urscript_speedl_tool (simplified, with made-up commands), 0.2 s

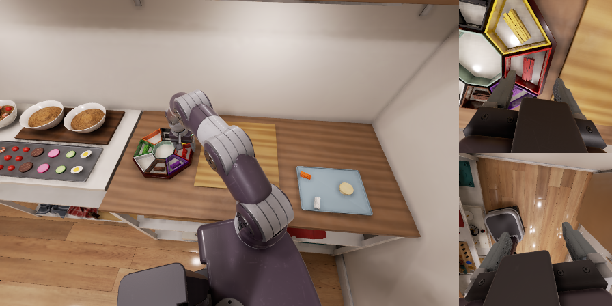R 523 590 -415, 0 100 0, 21 0 -98, 94. L -213 772 551, 0 100 1, 100 0 -8, 70. Base. Head 78 56. Camera 843, 0 83 56, 100 0 0

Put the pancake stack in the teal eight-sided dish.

right: speedl(in_tool([0.000, 0.000, 0.000, 0.00, 0.00, 0.00]), a=5)
right: rq_move(0)
left: speedl(in_tool([-0.037, 0.207, -0.012, 0.00, 0.00, 0.00]), a=5)
left: rq_move(65)
set_base([0.000, 0.000, 0.00])
set_head([0.00, 0.00])
